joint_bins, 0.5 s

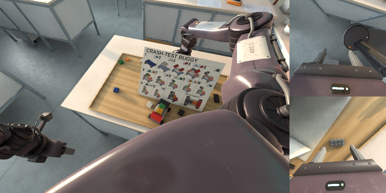R joints 92 58 -125 56 -62 19 6, 501 -549 78, -1 0 -100, 100 -7 -1, 80. L joints 117 59 -128 136 -70 -1 -57, 330 223 169, 0 0 -100, -63 -78 0, 74. Torso joints 884. Base. Head -30 59. Camera 115 -36 679, 44 -26 -86, -51 -86 0

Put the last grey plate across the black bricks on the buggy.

122 128 129 126 133 129 129 185 128 128 128 128 128 128 128 171 128 128 128 128 128 128
